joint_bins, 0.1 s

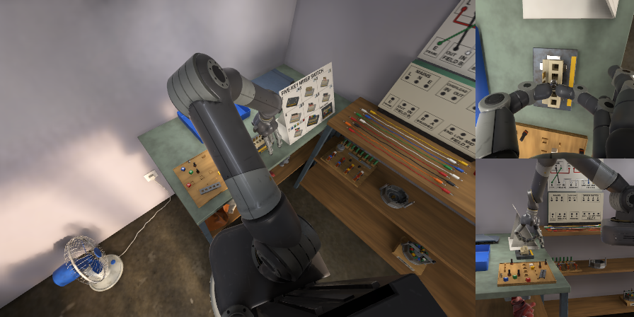R joints -25 49 -56 113 58 43 77, 600 -194 87, 23 -13 -97, -92 -35 -17, 4, tips 0 -16 158, 30 94 176, 0 11 160, -30 95 176. Torso joints 771. Camera 20 134 831, 54 -18 -82, -31 -95 0

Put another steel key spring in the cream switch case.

131 130 131 127 131 127 126 0 128 128 128 128 128 128 128 128 128 128 128 128 128
